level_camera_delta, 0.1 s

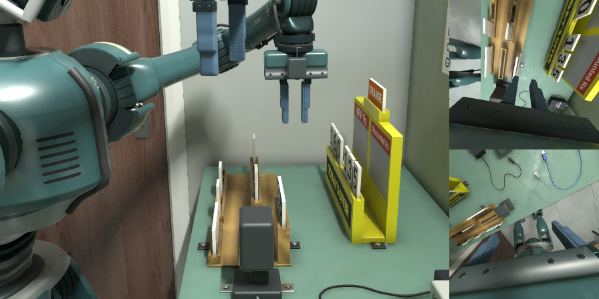R -3 96 699, 0 100 0, -29 0 -96, 110. L 124 248 996, 1 100 0, 100 -1 -3, 24. Base. Camera 495, -1 30 95, 100 3 0

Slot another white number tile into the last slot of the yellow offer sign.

R500500500 L499499500500500501500
